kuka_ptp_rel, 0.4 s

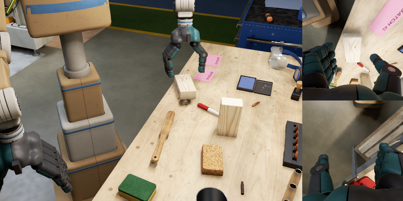R joints 51 12 45 14 -94 -85, 662 -241 67, 0 0 -100, 0 100 0, 156, tips 0 -96 181, 43 93 184, 14 93 184, -14 93 184, -43 93 184. L joints -27 71 131 -123 66 106, 305 417 102, 24 -7 -97, 28 96 0, 114, tips 0 71 180, 43 -68 183, 14 -68 183, -14 -68 183, -43 -68 183. Torso joints 688. Camera 1281 -124 715, -76 30 -58, 37 93 -1

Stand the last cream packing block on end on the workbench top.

R: PTP_REL {A1 0.06, A2 0.00, A3 -0.15, A4 0.01, A5 0.07, A6 -0.01}
L: PTP_REL {A1 1.92, A2 -14.36, A3 -4.41, A4 -7.25, A5 6.66, A6 -9.06}
L: GRIP(80.6)
L: SET_thumb({thumb_x 0.0, thumb_y -14.8, thumb_z 0.0})
L: SET_index({index_x 0.0, index_y 15.7, index_z 0.0})
L: SET_middle({middle_x 0.0, middle_y 15.7, middle_z 0.0})
L: SET_ring({ring_x 0.0, ring_y 15.7, ring_z 0.0})
L: SET_little({little_x 0.0, little_y 15.7, little_z 0.0})
